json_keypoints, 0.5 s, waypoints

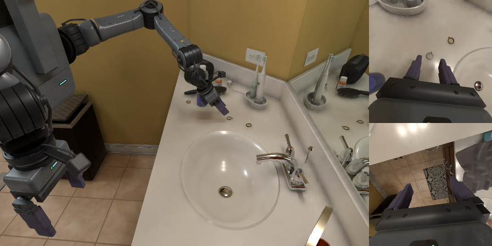R 356 -352 1141, 1 0 -100, 3 -100 0, 94. L 635 311 968, 58 19 -79, 31 -95 0, 44. Base. Camera 646 -572 1515, -17 80 -58, 98 19 -3
{"right": {"points": [354.7, -352.8, 1261.0, 353.7, -295.4, 1141.2, 357.6, -409.3, 1140.8]}, "left": {"points": [565.6, 288.5, 1063.6, 644.9, 280.9, 968.3, 625.1, 341.8, 968.5]}, "base": [0.0, 0.0, 0.000]}

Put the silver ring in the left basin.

{"right": {"points": [354.7, -352.9, 1261.1, 353.7, -295.5, 1141.2, 357.6, -409.4, 1140.9]}, "left": {"points": [591.1, 304.3, 1030.8, 670.4, 292.0, 936.0, 653.9, 353.8, 935.8]}}
